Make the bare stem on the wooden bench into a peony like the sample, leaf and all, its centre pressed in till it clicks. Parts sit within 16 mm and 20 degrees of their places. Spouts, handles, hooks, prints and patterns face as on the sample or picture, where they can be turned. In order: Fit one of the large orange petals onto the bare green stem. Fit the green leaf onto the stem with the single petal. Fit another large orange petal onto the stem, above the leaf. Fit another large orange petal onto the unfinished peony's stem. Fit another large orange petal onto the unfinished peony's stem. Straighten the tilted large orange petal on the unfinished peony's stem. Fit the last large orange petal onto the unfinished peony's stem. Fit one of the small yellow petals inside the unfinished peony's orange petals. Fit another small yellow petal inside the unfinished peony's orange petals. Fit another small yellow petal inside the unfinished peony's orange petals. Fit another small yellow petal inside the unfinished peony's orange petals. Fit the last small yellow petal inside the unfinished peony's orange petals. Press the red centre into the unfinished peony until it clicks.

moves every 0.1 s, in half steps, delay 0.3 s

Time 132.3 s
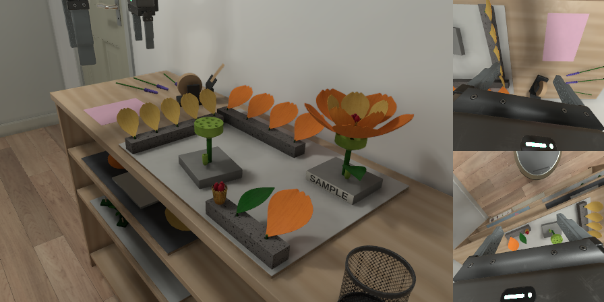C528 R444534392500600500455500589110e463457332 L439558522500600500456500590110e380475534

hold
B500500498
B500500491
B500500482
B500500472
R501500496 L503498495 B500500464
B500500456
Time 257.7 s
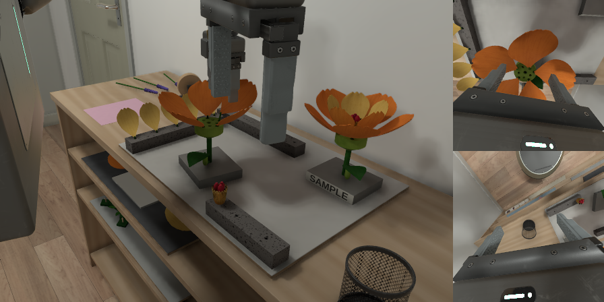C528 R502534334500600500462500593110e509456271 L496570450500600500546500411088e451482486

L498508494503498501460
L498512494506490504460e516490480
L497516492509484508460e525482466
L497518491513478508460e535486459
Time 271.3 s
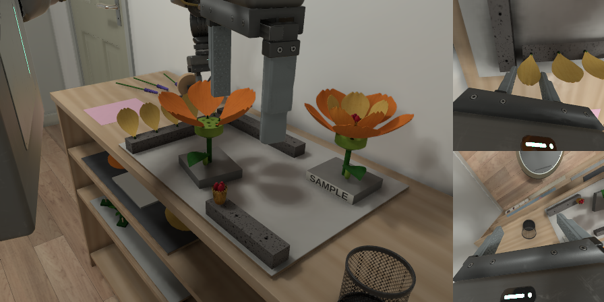C528 R502534334500600500462500593110e509456271 L486599522509598480408500462045e429506507

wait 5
L497488499
L497474499
L500456500
L500444500
L501418496501504502500
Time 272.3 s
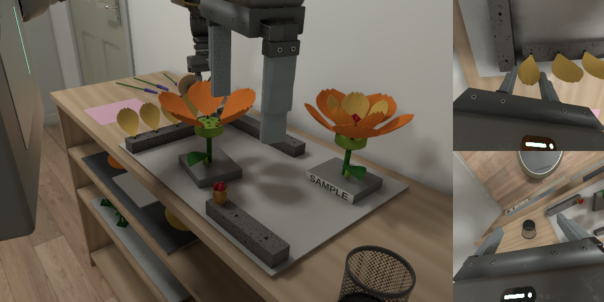C528 R503534334500600500462500593110e509456271 L486598522509598480408500462044e428505507

L501392489503510501500
L504372473504522499500
L506368454506534498500
L509378427506542500500
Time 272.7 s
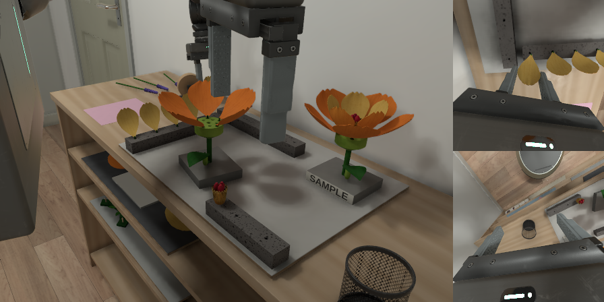C528 R502534335500600500462500593110e509456271 L486585522508598480407500463044e427496506

L512396405507546502500
L516420383507548502500
L519442367504548501500e514436459
L518460359503546501500e521438455
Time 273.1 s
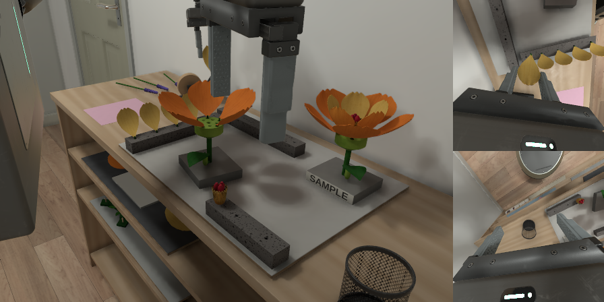C528 R502534334500600500462500593110e509456271 L487563514506598482402502481044e426484502

L519474354503546503500
L520492352503546501500
L520512358503544501500
L516544385501536502500
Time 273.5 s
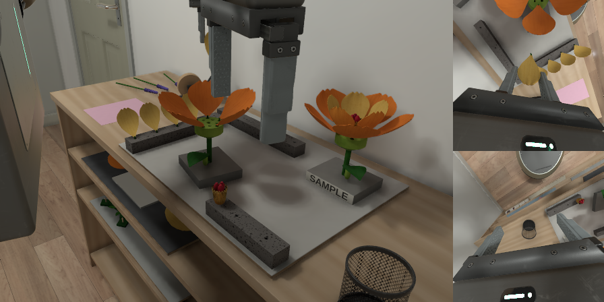C528 R502534334500600500462500593110e509456271 L490549486499599486401501517044e430469492

L511570420499524503500
L507584458498514501500
L503576484
L501556496
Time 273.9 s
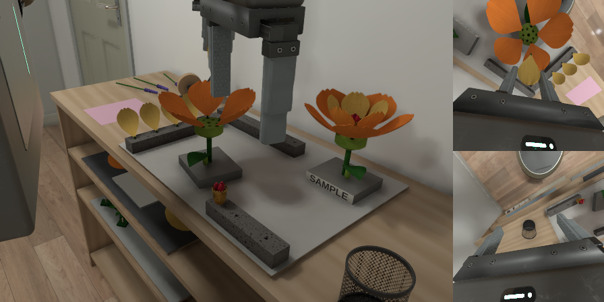C528 R503534334500600500462500593110e509456271 L493553461494599490410499543044e440469487

L497536499
L499518498
L499506498
hold
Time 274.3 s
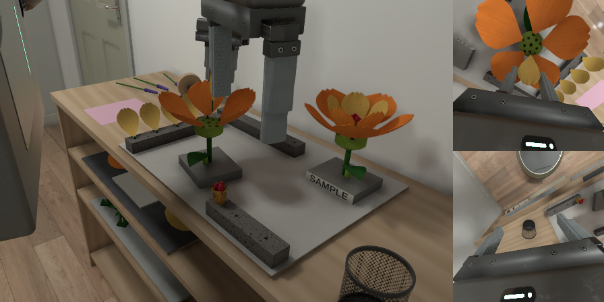C528 R503534335500600500462500593110e509456271 L494565458494599489411499547044e444475488

hold
hold
hold
L500504500
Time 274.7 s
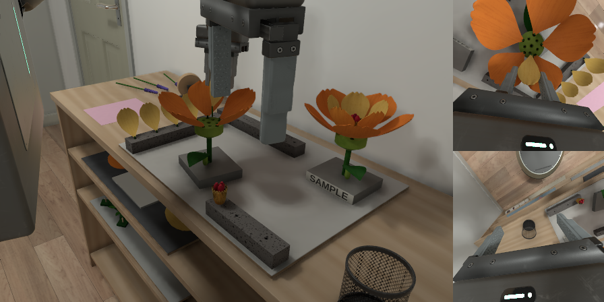C528 R503534334500600500462500593110e509456271 L494568457494599489411500546044e444477489

L500508500500498500500
L500512500
L500514500
L500514500
L500514500
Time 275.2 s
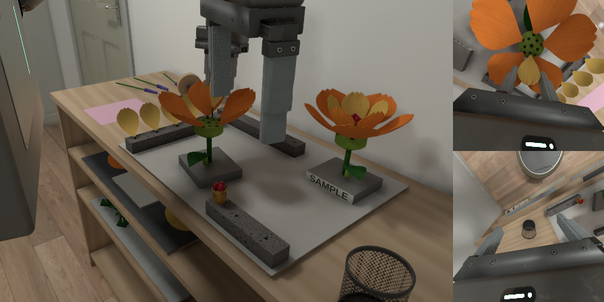C528 R502534334500600500462500593110e509456271 L494569457494599489411500546044e444477489

hold
hold
hold
L499508498502498499500
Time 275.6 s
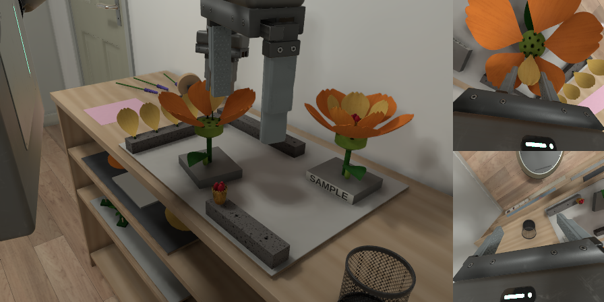C528 R503534334500600500462500593110e509456271 L494571457494599489411500546044e445479489

L499512498504498499500
L497514499
L497514499
L500514500
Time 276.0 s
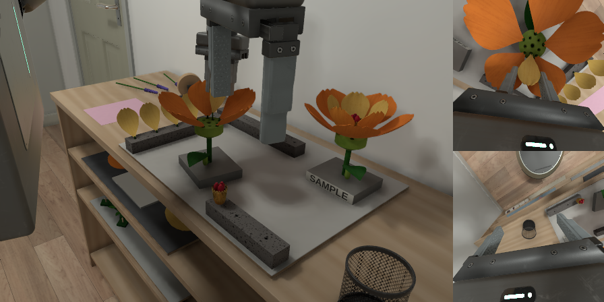C528 R502534334500600500462500593110e509456271 L494572457495599490411500545044e445479489

L500512500
L500510500
L499508498
hold
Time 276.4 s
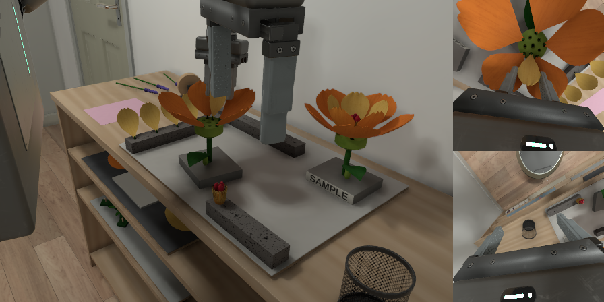C528 R502534334500600500462500593110e509456271 L494575457495599490411500545044e446480489

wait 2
L500502500500500500522
L500498500
L501490502
L502478506
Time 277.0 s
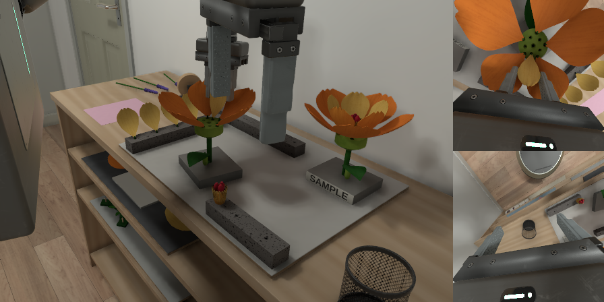C528 R502534334500600500462500593110e509456271 L494575457495599490411500545044e446481489

L504454513
L506436517
L502436525
L494452534500496500500
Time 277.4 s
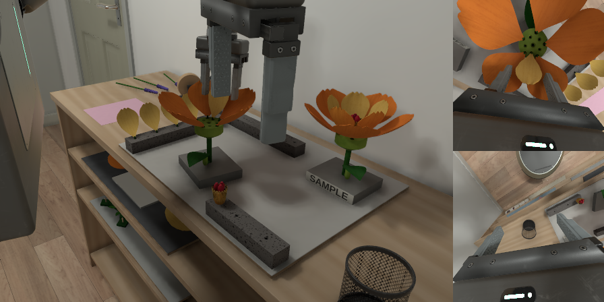C528 R503534334500600500462500593110e509456271 L494572458495599490411500545065e445478489

L479486556498486501500
L465516577497474499500
L453542598495458497500
L448552608495444497500
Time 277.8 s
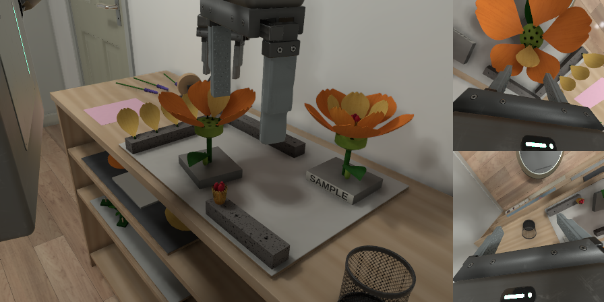C528 R502534334500600500462500593110e509456271 L495562463495599490410500544065e441474489

L446556611494438500500
L448556608492438501500
L449556606490438501500
L450556603492440501500
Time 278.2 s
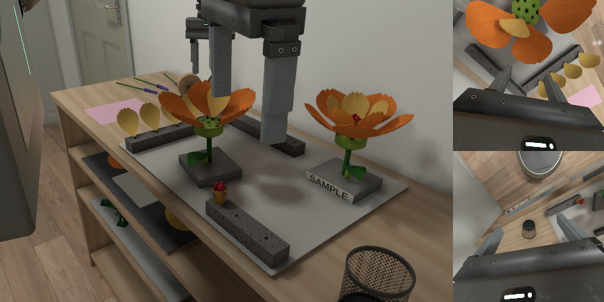C528 R502534335500600500462500593110e509456271 L485569483500599486401502514065e424484503

L455556591492452501500
L463554573494466500500
L479546543498482501500e485540511
L493532517500492500500e494528506
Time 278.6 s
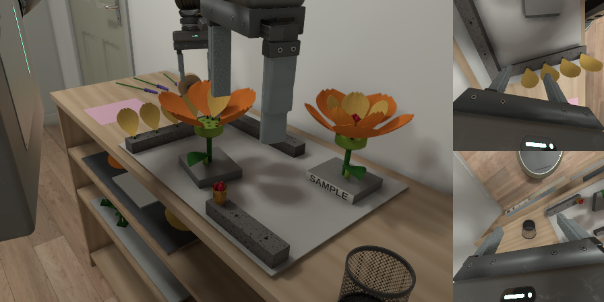C528 R503534334500600500462500593110e509456271 L476580504506598481404501472065e411495510

L501518502e499514503
Le498504501
hold
hold
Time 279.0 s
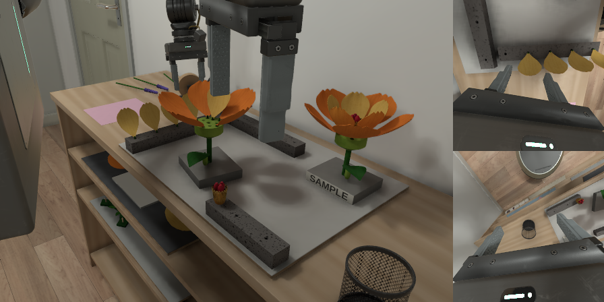C528 R502534335500600500462500593110e509456271 L472589512509597479408500461065e408501512

hold
L501508497
L503518495
L506524498
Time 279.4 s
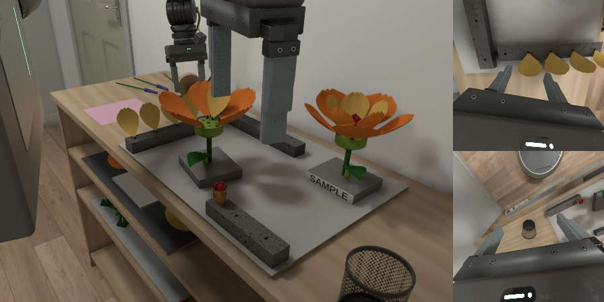C528 R502534334500600500462500593110e509456271 L472589512509597479408500461065e408501512

L509522508500498500500e515520501
L513514515e517520501
L512504517e515512499
L503498509
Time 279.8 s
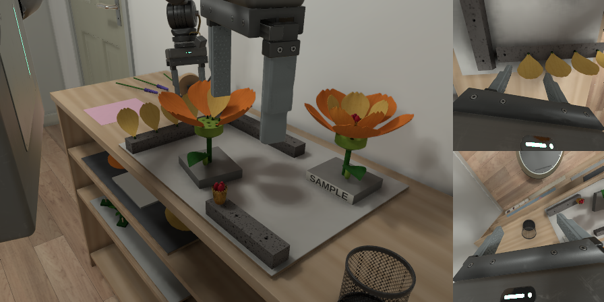C528 R502534334500600500462500593110e509456271 L472592511509597479408500461065e410504512

L496494501
L488494496
L488494496
L491498497
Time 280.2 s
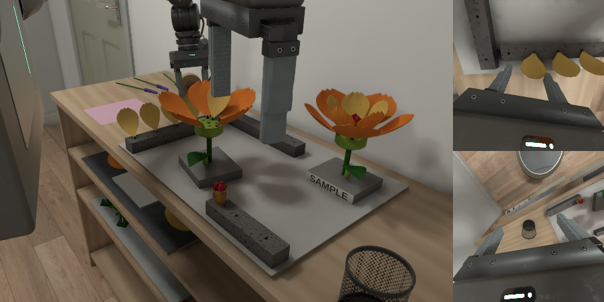C528 R503534335500600500462500593110e509456271 L474594514509597479408500460065e411505512

hold
hold
hold
hold
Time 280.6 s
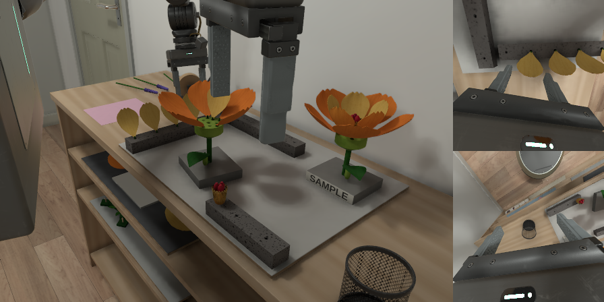C528 R502534334500600500462500593110e509456271 L472593513509597480408500460065e409505512

L497504499500498500500
L497512497500494500500
L500524494500492500500
L502532493500494500500
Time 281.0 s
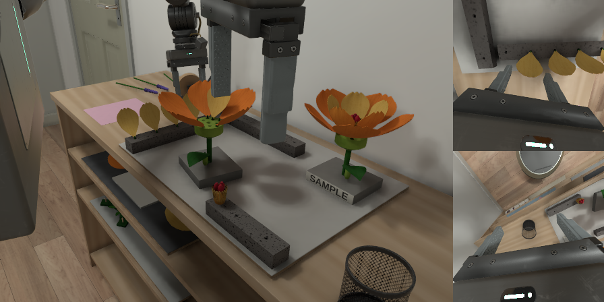C528 R502534334500600500462500593110e509456271 L472593513509597480408500460065e409505512

L504530494
L503522495
L501510497
hold
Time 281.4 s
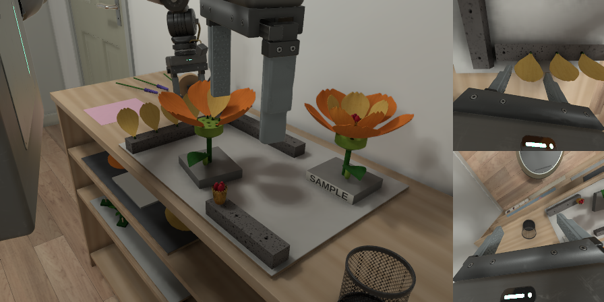C528 R502534334500600500462500593110e509456271 L472598512509597480410500456065e409508513

hold
L500500500
hold
L500500500500500500497
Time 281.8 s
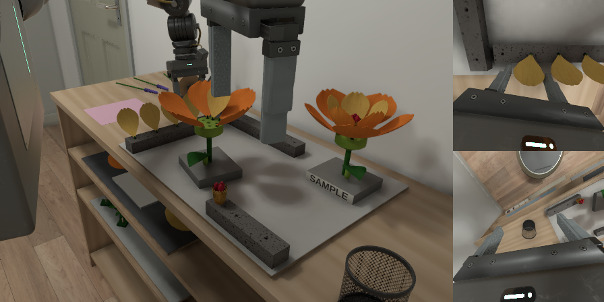C528 R502534334500600500462500593110e509456271 L472600512510597480410500456065e410508513

L500500500500498500496
hold
L500500500500500500497
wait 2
L500498500500500500497
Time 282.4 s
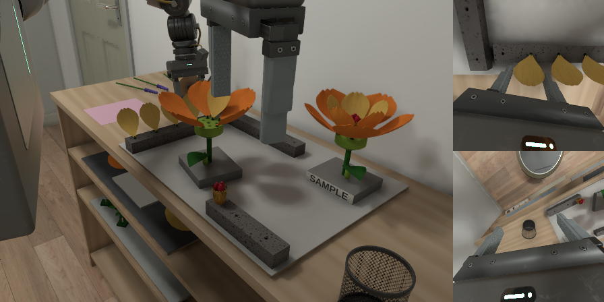C528 R502534334500600500462500593110e509456271 L472600512510597480410500456060e410509513

hold
L499496498
L499496498500500500497
L500496500
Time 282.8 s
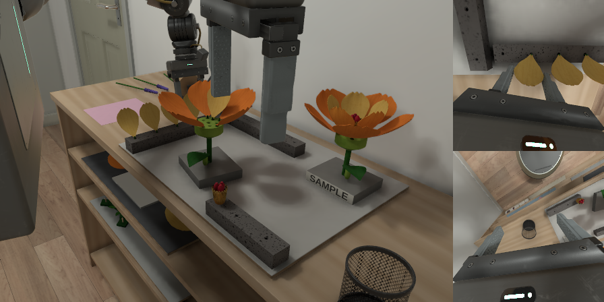C528 R503534334500600500462500593110e509456271 L472600512510597480410500456056e410508513

hold
L500498500501500502497
hold
hold
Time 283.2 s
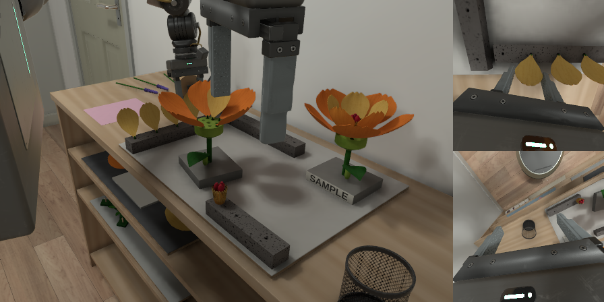C528 R502534334500600500462500593110e509456271 L472599512510597480410500456053e409508513

L500500500500500500497
hold
hold
L499500498499500498497
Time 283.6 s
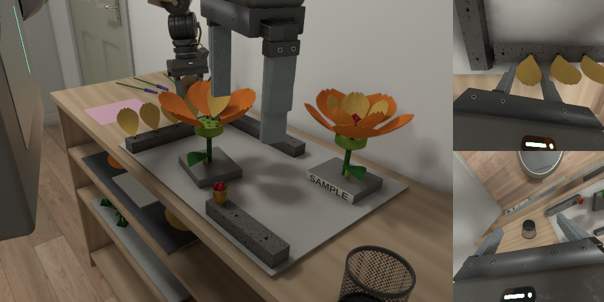C528 R503534334500600500462500593110e509456271 L472599512509598480410499456050e410508512

hold
hold
hold
L500500500501500502497
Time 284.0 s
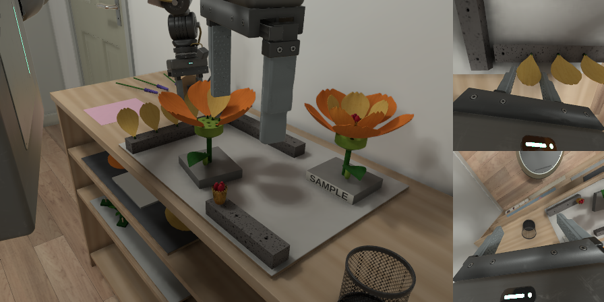C528 R503534334500600500462500593110e509456271 L472599512510597480410500456046e409508513

L500500500501500502509
L500500500500500500497
hold
L498500501
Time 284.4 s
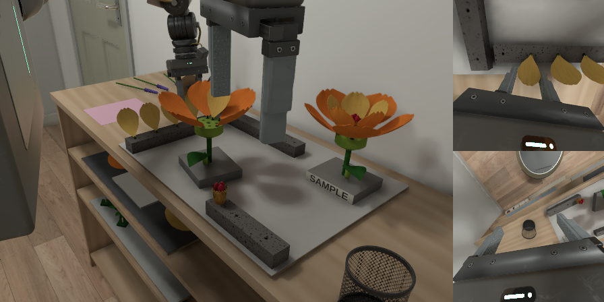C528 R502534334500600500462500593110e509456271 L472599512509598480410500456044e410508512

hold
hold
hold
hold
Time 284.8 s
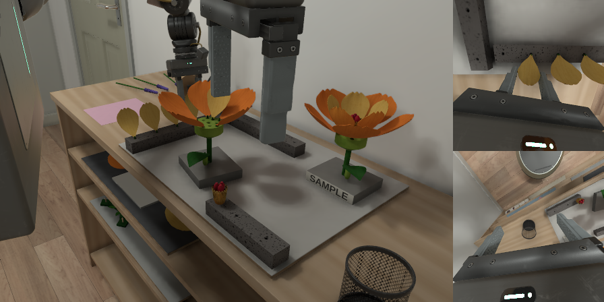C528 R502534334500600500462500593110e509456271 L472599512510597480410500456043e409508513

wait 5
L500488500
L500474500
L499460498
L499448498
L501424497
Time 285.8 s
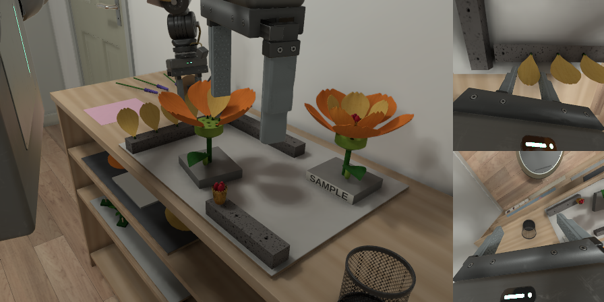C528 R503534334500600500462500593110e509456271 L472597512510597480410500456043e409507513

L503400495501498502500
L504380482503492501500e492442490
L505372465503488503500e494422483
L506376443503484503500e496412476
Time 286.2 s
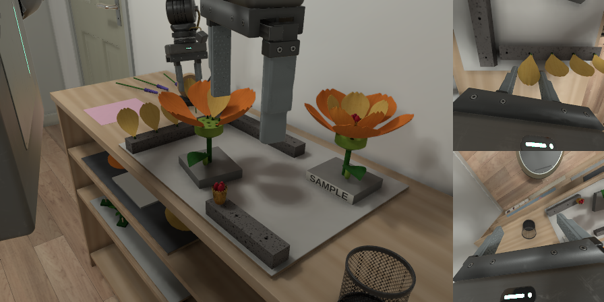C528 R502534334500600500462500593110e509456271 L472586512510597480410500456043e407504512

L510388423504484505500e501414472
L512412399504482505500e508426472
L515434381504482505500e518440473
L517458370503482503500e530456475
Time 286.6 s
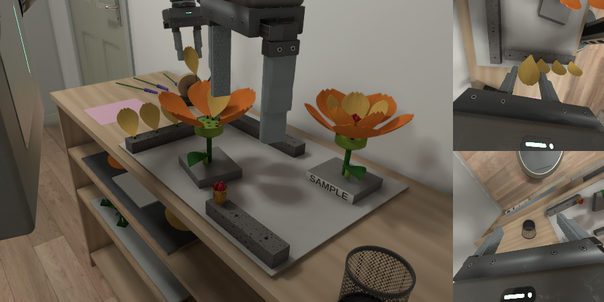C528 R502534334500600500462500593110e509456271 L474559501510598484415500447043e406486508

L518474365503484503500e544462473
L517492363503484503500e556468473
L517514370501484502500e566478471
L516548396501488502500
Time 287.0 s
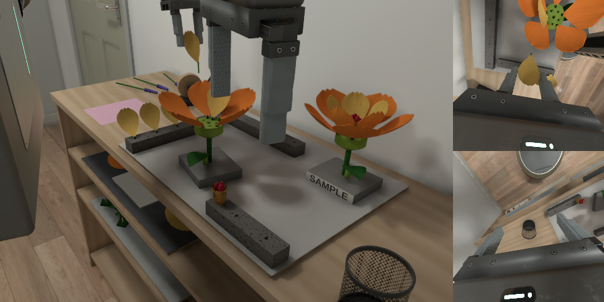C528 R502534334500600500462500593110e509456271 L477549477509599488422500437043e411476503

L511574431500492500500
L505582465
L503570489
L500550500
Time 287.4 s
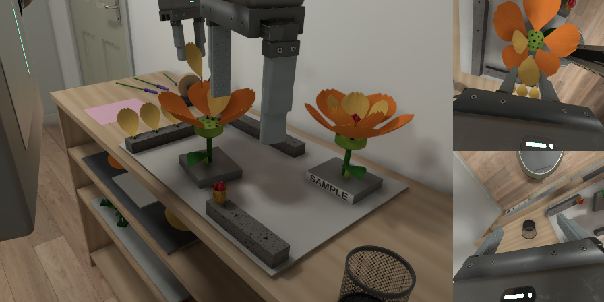C528 R503534334500600500462500593110e509456271 L479556456509599492428500430043e424474498

L498532501498500501500
L499516498
hold
hold
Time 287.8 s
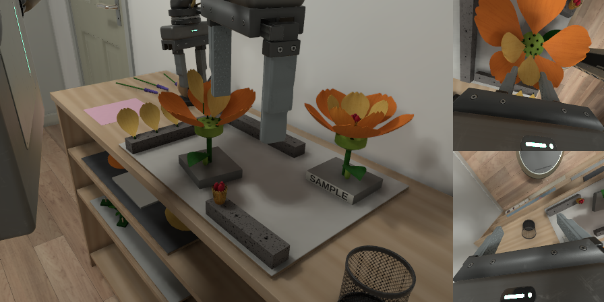C528 R502534335500600500462500593110e509456271 L479567455509599491429500430043e428480500

hold
hold
hold
hold
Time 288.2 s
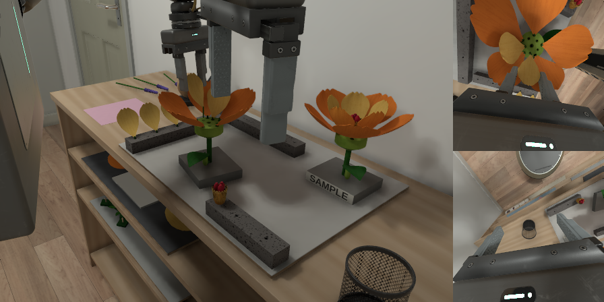C528 R503534334500600500462500593110e509456271 L480568455509599490429500430043e429481500

L499504498500498500500
L499508498500494500500
L497512499
L498514501
L498514501
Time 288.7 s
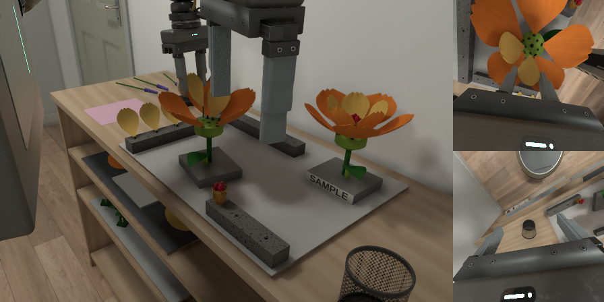C528 R502534334500600500462500593110e509456271 L479568455509599491429500430043e429481500

L500514500
hold
hold
hold
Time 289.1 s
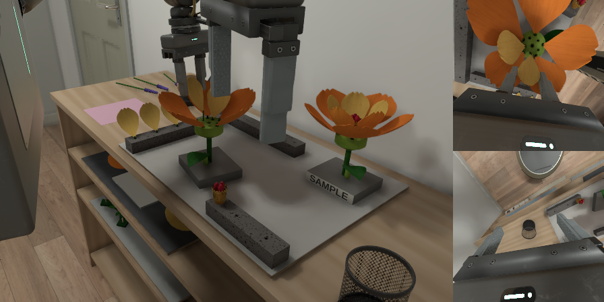C528 R502534334500600500462500593110e509456271 L479571455509599491431500428043e430483500

L501508497
L499512498500498500500
L500516500
L502514499
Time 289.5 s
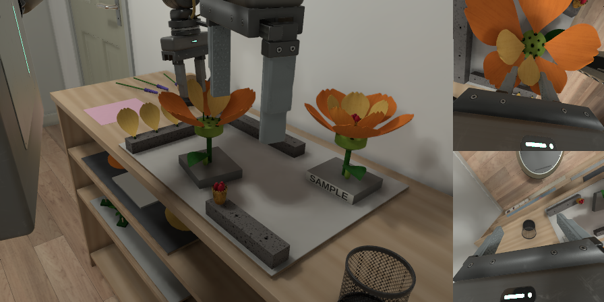C528 R502534334500600500462500593110e509456271 L479572455509599491431500428043e430483500

L502514499
L501514497
L501512497
L502510499
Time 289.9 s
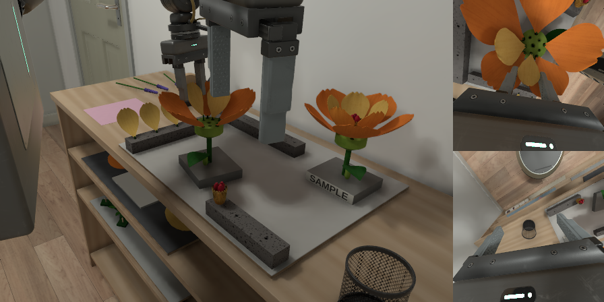C528 R502534334500600500462500593110e509456271 L479574455509599491431500427043e430485501

hold
hold
hold
L500502500500500500522
